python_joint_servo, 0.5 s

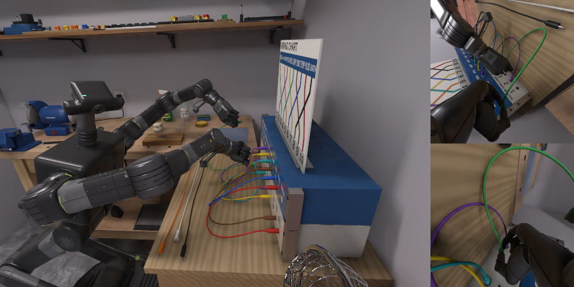R joints 121 3 -102 74 72 -40 -28, 672 133 45, 81 -10 -58, -2 98 -19, 1, tips 18 35 107, 19 56 109, 7 45 63, -10 43 55, -22 42 51. L joints 139 58 -99 97 96 -60 -64, 621 287 175, 76 32 -56, -17 94 31, 1, tips 19 -34 106, 18 -56 108, 6 -45 62, -10 -43 55, -22 -42 51. Torso joints 137. Base. Camera 612 -694 513, -9 91 -41, 100 8 -4
right.servo_j([2.109, 0.061, -1.775, 1.294, 1.250, -0.703, -0.483])
right.gripper.move(0.001)
right.move_thumb(0.018, 0.035, 0.107)
right.move_index(0.019, 0.056, 0.109)
right.move_middle(0.007, 0.045, 0.063)
right.move_ring(-0.010, 0.043, 0.055)
right.move_little(-0.022, 0.042, 0.051)
left.servo_j([2.429, 1.016, -1.728, 1.699, 1.667, -1.046, -1.113])
left.gripper.move(0.001)
left.move_thumb(0.019, -0.034, 0.106)
left.move_index(0.018, -0.056, 0.108)
left.move_middle(0.006, -0.045, 0.062)
left.move_ring(-0.010, -0.043, 0.055)
left.move_little(-0.022, -0.042, 0.051)
torso.move(0.137)
base.move(0.000, 0.000, 0.000)

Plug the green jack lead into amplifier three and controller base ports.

right.servo_j([2.073, 0.065, -1.771, 1.263, 1.243, -0.658, -0.506])
right.gripper.move(0.000)
right.move_thumb(0.018, 0.043, 0.103)
right.move_index(0.020, 0.048, 0.104)
right.move_ring(-0.010, 0.043, 0.056)
right.move_little(-0.022, 0.041, 0.051)
left.servo_j([2.428, 1.016, -1.728, 1.700, 1.667, -1.046, -1.111])
left.gripper.move(0.000)
left.move_thumb(0.020, -0.041, 0.103)
left.move_index(0.020, -0.051, 0.104)
left.move_middle(0.006, -0.045, 0.063)
left.move_ring(-0.011, -0.043, 0.056)
